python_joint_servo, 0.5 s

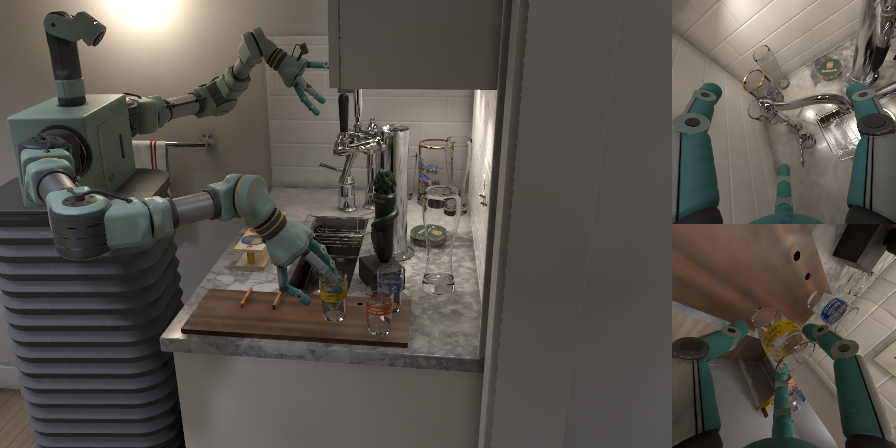R joints 85 62 -86 101 84 -68 56, 622 -354 113, 61 9 -79, 78 11 61, 67, tips 0 -53 147, 32 14 152, -33 15 153. L joints 83 58 -45 109 96 -102 156, 603 332 356, 81 -11 -57, -14 -99 0, 142, tips 0 82 147, 71 -41 147, -71 -41 147. Torso joints 411. Base. Camera 681 -1472 678, -3 93 -37, 100 3 -2
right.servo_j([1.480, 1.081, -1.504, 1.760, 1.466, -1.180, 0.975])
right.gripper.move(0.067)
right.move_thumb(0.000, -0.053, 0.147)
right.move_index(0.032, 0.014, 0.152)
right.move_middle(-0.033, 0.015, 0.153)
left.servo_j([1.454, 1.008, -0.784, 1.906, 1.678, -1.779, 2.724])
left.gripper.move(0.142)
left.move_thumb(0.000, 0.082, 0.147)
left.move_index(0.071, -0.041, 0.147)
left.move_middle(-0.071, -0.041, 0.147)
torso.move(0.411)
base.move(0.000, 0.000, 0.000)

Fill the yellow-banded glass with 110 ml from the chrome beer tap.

right.servo_j([1.512, 1.082, -1.496, 1.762, 1.510, -1.219, 0.973])
right.gripper.move(0.052)
right.move_index(0.018, 0.011, 0.150)
right.move_middle(-0.019, 0.012, 0.151)
left.servo_j([1.454, 1.009, -0.783, 1.906, 1.679, -1.779, 2.724])
